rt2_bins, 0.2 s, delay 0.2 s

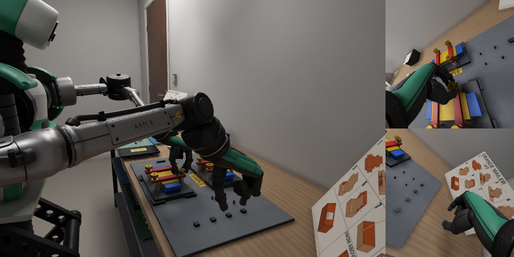R 464 -361 146, 2 0 -100, 100 1 2, 17, tips 15 24 124, 15 69 126, 6 44 74, -10 40 66, -21 39 60. L 479 -23 80, 1 0 -100, -97 -26 -1, 16, tips 18 -30 124, 24 -63 126, 6 -60 124, -10 -40 61, -21 -39 55. Base. Camera 212 -714 400, 40 89 -23, 91 -41 1

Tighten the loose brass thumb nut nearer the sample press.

0 128 128 128 128 128 128 209 128 128 128 128 128 128 128 128 128 128 128 128 128 128 128 127 128 128 128 128 154 252 128 127 128 128 128 128 128 128 128 128 128 128 128 128 127 128 128 128
